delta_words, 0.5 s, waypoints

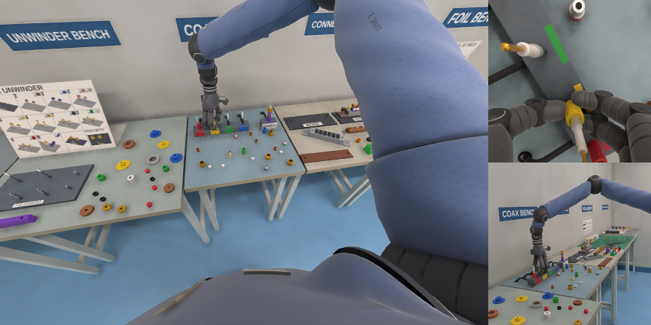R -157 527 691, -3 100 -9, -33 -9 -94, 2, tips 0 -14 157, 15 11 159, -15 10 158. Base. Camera 569, 0 77 64, 100 0 0

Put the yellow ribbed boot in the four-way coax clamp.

R left 2 up 2 tipaway 0 open 17t500490501i500511500m500512500 B499500500
